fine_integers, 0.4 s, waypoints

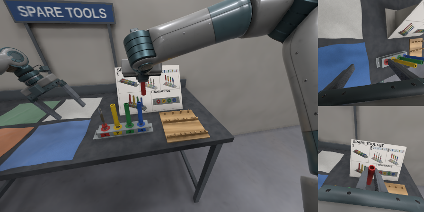R 671 -47 273, 84 -4 -54, -5 -100 0, 21. L 691 308 130, 0 -42 -91, 1 -91 42, 128. Base. Head -11 32. Camera 143 -17 449, 83 -17 -53, -20 -98 0
67082,-4716,27296,27328,-608,15017,2089,69130,30810,12995,27035,168,-44,12800,0,0,0,-2006,5498

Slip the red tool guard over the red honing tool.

65027,12236,26981,27353,-578,15059,1113,69129,30804,12990,27041,166,-44,12800,-5,-3,0,-2014,5497
